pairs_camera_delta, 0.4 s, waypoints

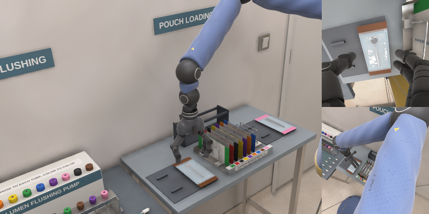R 125 195 1341, 8 90 44, 94 -21 27, 93, tips 0 -59 177, 15 57 178, -15 58 178. Base. Camera 859, -6 -90 -44

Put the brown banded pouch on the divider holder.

position x=+3 y=+23 z=+9 rotation rx=-1.0 ry=-13.2 rz=-6.3 grip=+1 thumb thumb_x=+0 thumb_y=+0 thumb_z=+0 index index_x=+0 index_y=+0 index_z=+0 middle middle_x=+0 middle_y=+0 middle_z=+0 | base forward=+0 left=+0 turn_left=+0.0
